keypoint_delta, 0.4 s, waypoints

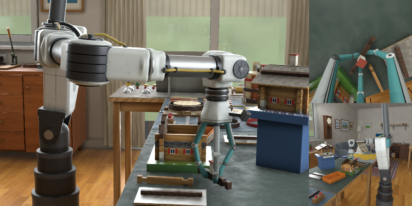R 163 398 1246, 0 100 -1, -91 0 -42, 27, tips 0 -7 200, 23 13 200, -22 13 199. Base. Camera 425, 0 16 99, 100 -1 0

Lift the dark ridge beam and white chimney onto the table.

R499513502488501490515501503t500508497i497494499m503495499 B500500500
